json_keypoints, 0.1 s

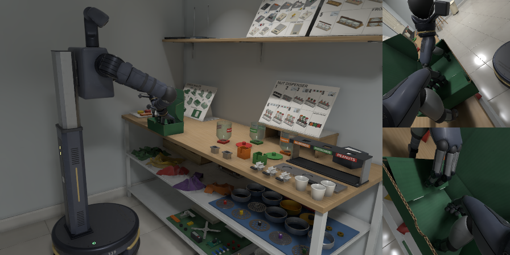R 534 23 797, 1 1 -100, 90 43 1, 73, tips 14 3 124, 20 89 126, 4 91 125, -12 92 122, -28 94 108. L 532 160 840, 0 0 -100, 0 100 0, 65, tips 15 -8 124, 21 -87 125, 4 -88 126, -12 -87 122, -27 -88 109. Base. Camera -496 -1687 1354, 57 78 -26, 81 -58 2
{"right": {"points": [533.2, 22.2, 916.6, 492.4, 3.1, 796.2, 575.8, 43.1, 797.1], "thumb": [14.5, 2.7, 124.0], "index": [20.4, 89.0, 125.7], "middle": [4.1, 91.5, 124.7], "ring": [-12.5, 92.1, 121.7], "little": [-28.0, 93.8, 107.6]}, "left": {"points": [532.5, 160.5, 960.1, 532.4, 202.7, 840.1, 532.4, 118.1, 840.2], "thumb": [15.3, -7.6, 124.4], "index": [21.1, -86.7, 125.5], "middle": [4.3, -87.7, 125.7], "ring": [-12.4, -87.1, 121.7], "little": [-27.0, -88.3, 109.5]}, "base": [0.0, 0.0, 0.000]}

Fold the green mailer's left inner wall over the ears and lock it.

{"right": {"points": [532.2, 19.5, 899.9, 489.9, -1.1, 780.1, 573.9, 38.8, 779.7], "thumb": [15.3, 2.8, 124.3], "index": [20.6, 90.6, 125.8], "middle": [4.5, 90.8, 125.0], "ring": [-12.5, 91.8, 121.7], "little": [-27.9, 93.8, 107.7]}, "left": {"points": [536.5, 165.1, 948.5, 535.8, 205.7, 828.6, 535.8, 125.1, 828.4], "thumb": [15.4, -12.5, 124.4], "index": [21.1, -88.0, 125.5], "middle": [4.6, -87.7, 124.9], "ring": [-12.4, -82.2, 121.7], "little": [-27.0, -86.4, 109.4]}, "base": [0.1, 0.0, 0.000]}
